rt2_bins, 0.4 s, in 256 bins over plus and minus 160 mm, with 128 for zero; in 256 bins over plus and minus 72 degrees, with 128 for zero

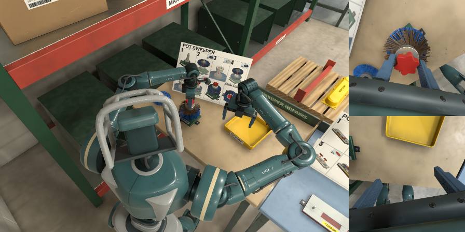R 449 -220 217, 0 0 -100, 0 -100 0, 110. L 545 44 138, 0 0 -100, -95 -32 0, 48. Base. Camera -258 -232 1064, 57 26 -78, 40 -92 -2

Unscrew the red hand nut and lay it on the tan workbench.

0 128 128 128 128 128 128 0 128 128 128 128 128 76 128 128 128 128
